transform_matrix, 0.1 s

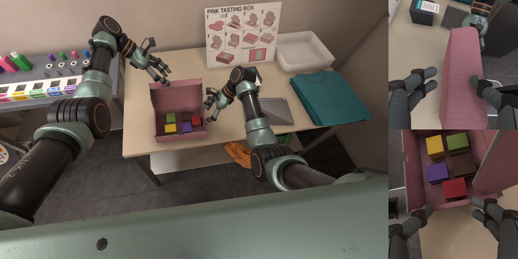R 561 -126 85, 0 49 -87, 99 -13 -7, 60, tips 0 -40 146, 12 35 146, -12 38 147. L 644 35 248, -14 -67 -73, -98 -1 19, 50, tips 0 34 145, 12 -33 147, -12 -33 147. Base. Camera 115 -8 747, 49 -6 -87, -13 -99 0
right matrix: 0.149 0.989 0.004 0.561 0.860 -0.132 0.493 -0.126 0.488 -0.070 -0.870 0.085; gripper: 0.060; thumb: 0.000 -0.040 0.146; index: 0.012 0.035 0.146; middle: -0.012 0.038 0.147
left matrix: 0.139 -0.981 -0.136 0.644 -0.738 -0.011 -0.674 0.035 0.660 0.194 -0.726 0.248; gripper: 0.050; thumb: 0.000 0.034 0.145; index: 0.012 -0.033 0.147; middle: -0.012 -0.033 0.147
base: 0.000 0.000 0.000

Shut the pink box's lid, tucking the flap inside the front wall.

right matrix: 0.154 0.988 -0.005 0.559 0.866 -0.132 0.481 -0.127 0.475 -0.078 -0.877 0.070; gripper: 0.062; thumb: 0.000 -0.038 0.146; index: 0.012 0.046 0.147
left matrix: 0.195 -0.960 -0.201 0.625 -0.740 -0.010 -0.673 0.034 0.644 0.280 -0.712 0.233; thumb: 0.000 0.034 0.146
